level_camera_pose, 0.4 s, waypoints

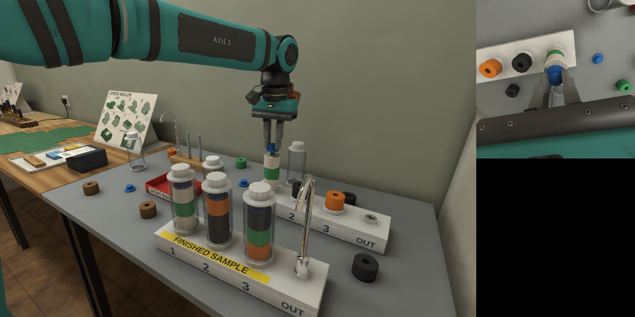R 94 204 617, 0 100 0, -84 0 54, 21. Camera 396, 0 37 93, 100 1 0
R523551404500600500416500554021

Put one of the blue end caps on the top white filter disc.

R523555404500600500416500554000
